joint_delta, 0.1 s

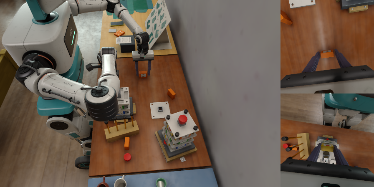R joints 102 37 -107 132 -82 76 93, 276 -119 171, -12 0 -99, 1 100 0, 51. L joints 77 33 -99 90 -98 68 -32, 476 130 39, 0 -12 -99, -100 0 0, 65. Torso joints 386. Base. Camera 391 -721 931, 5 61 -79, 100 -9 -1

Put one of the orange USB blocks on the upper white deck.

R499502499501497498500495 L499500499500499499501481 B500500500
